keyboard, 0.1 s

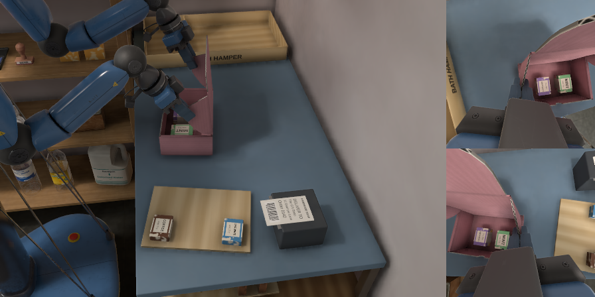R -80 739 902, 56 81 14, 29 -3 -96, 6. L -79 739 1146, 45 89 -11, -28 2 -96, 6. Base. Camera 902, 1 69 72, 100 -2 0

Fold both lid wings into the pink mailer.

R> a2 f1 w4 i1 e4 l1 x6 L> a2 f1 s4 q4 l1 x6
